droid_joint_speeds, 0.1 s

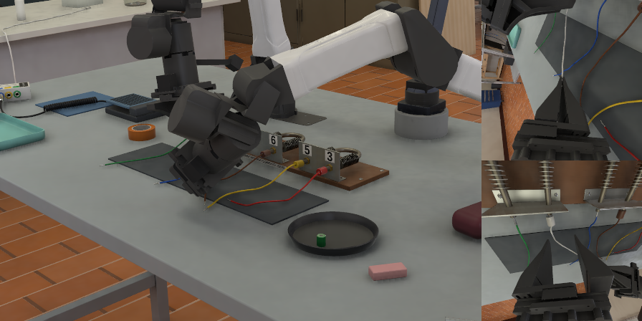R joints 8 12 108 54 79 2, 353 -224 870, 8 21 -97, -12 97 20, 44. L joints 31 66 42 43 40 59, 463 -128 870, -13 -82 -56, -30 57 -76, 1. Camera 1302 758 1293, -68 -65 -33, -68 73 -4

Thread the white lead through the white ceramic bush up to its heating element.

[-0.02, 0.01, -0.03, -0.21, -0.36, -0.47, 0.41, 0.00, -0.01, 0.01, 0.00, -0.06, -0.06, 1.00]
